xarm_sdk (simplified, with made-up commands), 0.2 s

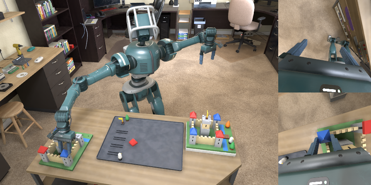R 385 -767 116, 20 -23 -95, -73 -68 1, 39. L 358 342 315, 0 0 -100, 0 -100 0, 110. Base. Camera 1262 -794 1006, -71 42 -57, 54 84 -5
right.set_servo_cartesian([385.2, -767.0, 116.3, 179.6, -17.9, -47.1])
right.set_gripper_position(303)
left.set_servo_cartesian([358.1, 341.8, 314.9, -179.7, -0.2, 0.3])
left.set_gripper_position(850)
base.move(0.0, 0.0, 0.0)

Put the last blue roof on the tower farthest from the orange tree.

right.set_servo_cartesian([385.2, -767.0, 110.3, 179.7, -17.9, -47.1])
right.set_gripper_position(219)
left.set_servo_cartesian([358.0, 341.7, 315.2, -179.7, -0.2, 0.3])
base.move(-0.1, 0.1, 0.0)
